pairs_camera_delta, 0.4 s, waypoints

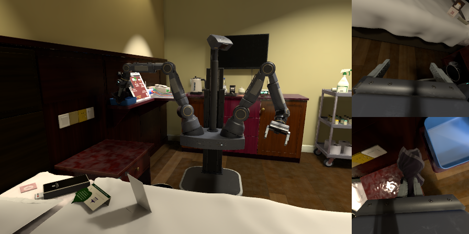R -435 -175 1709, -34 88 33, 53 -11 84, 14. L 617 143 1346, -44 76 -49, -90 -32 31, 110. Base. Camera 559, -1 -98 -21

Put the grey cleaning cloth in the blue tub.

R: position x=-14 y=-60 z=+141 rotation rx=-0.2 ry=+20.4 rz=+6.7 grip=-7 | L: position x=+0 y=+0 z=+0 | base forward=+0 left=+0 turn_left=+0.0
